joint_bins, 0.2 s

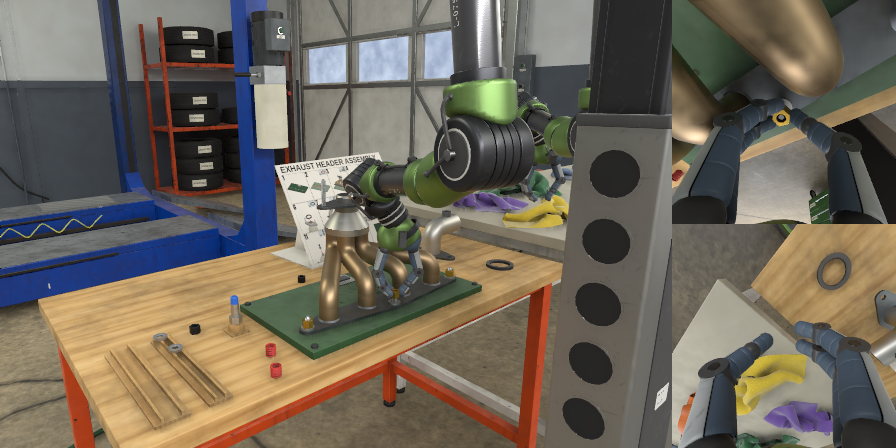R joints 31 -13 115 -41 -105 -91, 288 -430 182, 0 -1 -100, 64 77 0, 23, tips 0 -21 145, 12 19 146, -12 20 147. L joints -14 -18 99 34 -96 68, 289 112 56, 1 5 -100, -57 -82 -5, 8, tips 0 13 145, 12 -8 147, -12 -15 147. Torso joints 740. Base. Camera -403 813 453, 76 -60 -25, -62 -78 -1

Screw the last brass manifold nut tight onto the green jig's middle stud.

128 128 128 128 128 128 47 128 128 128 128 128 128 128 128 128 125 131 124 121 117 107 0 128 128 128 128 128 128 128 128 128 128 128 128 128
